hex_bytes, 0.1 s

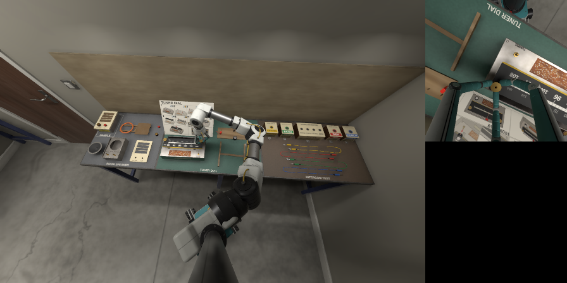R -90 963 507, 0 100 0, -99 0 11, 19, tips 0 -16 198, 14 7 198, -14 8 199. Base. Head -35 62. Camera 1080, 0 89 46, 100 0 0

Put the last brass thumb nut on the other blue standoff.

8008008007FF80173AF988007A681A87F84083378C858833800800800800800
